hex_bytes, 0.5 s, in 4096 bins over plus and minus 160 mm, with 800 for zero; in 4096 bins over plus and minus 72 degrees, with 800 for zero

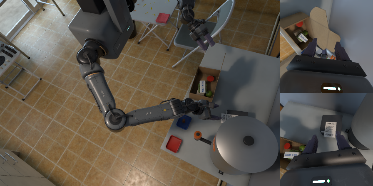R 196 1048 358, 77 64 2, 3 -1 -100, 60. L 198 942 727, 51 54 -67, 47 -83 -30, 60. Base. Camera 1217, -19 88 43, 98 22 0

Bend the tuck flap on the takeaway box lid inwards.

8008008008008008005B75B4A85A247C784F7705CE800800800
